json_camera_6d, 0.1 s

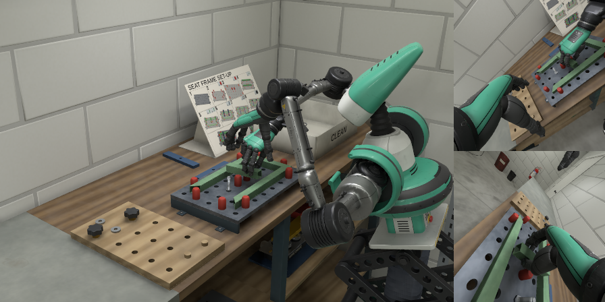R 81 61 1636, -26 91 33, -61 11 -79, 20, tips 15 28 124, 25 63 125, 7 64 125, -10 43 56, -22 42 51. L 67 0 1351, -1 92 40, 73 28 -63, 96, tips 15 12 123, 21 -106 124, 4 -106 125, -13 -107 122, -28 -104 102. Base. Camera 804, 1 -92 -40
{"right": {"position": [0.081, 0.061, 1.636], "rotation": [0.754, 0.399, -0.522, -0.605, 0.112, -0.788], "gripper": 0.020, "thumb": [0.015, 0.028, 0.124], "index": [0.025, 0.063, 0.125], "middle": [0.007, 0.064, 0.125], "ring": [-0.010, 0.043, 0.056], "little": [-0.022, 0.042, 0.051]}, "left": {"position": [0.067, 0.000, 1.351], "rotation": [0.685, -0.287, 0.669, 0.728, 0.279, -0.626], "gripper": 0.096, "thumb": [0.015, 0.012, 0.123], "index": [0.021, -0.106, 0.124], "middle": [0.004, -0.106, 0.125], "ring": [-0.013, -0.107, 0.122], "little": [-0.028, -0.104, 0.102]}, "base": [0.000, 0.000, 0.000]}

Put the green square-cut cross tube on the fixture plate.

{"right": {"position": [0.080, 0.065, 1.639], "rotation": [0.754, 0.400, -0.521, -0.605, 0.113, -0.788], "gripper": 0.005, "thumb": [0.017, 0.053, 0.115], "index": [0.022, 0.051, 0.121], "middle": [0.006, 0.053, 0.120], "ring": [-0.011, 0.042, 0.056], "little": [-0.021, 0.041, 0.052]}, "left": {"position": [0.068, -0.001, 1.352], "rotation": [0.685, -0.287, 0.669, 0.728, 0.280, -0.626], "gripper": 0.096, "thumb": [0.015, 0.012, 0.123], "index": [0.021, -0.106, 0.124], "middle": [0.004, -0.106, 0.125], "ring": [-0.013, -0.107, 0.122], "little": [-0.028, -0.104, 0.102]}, "base": [0.000, 0.000, 0.000]}
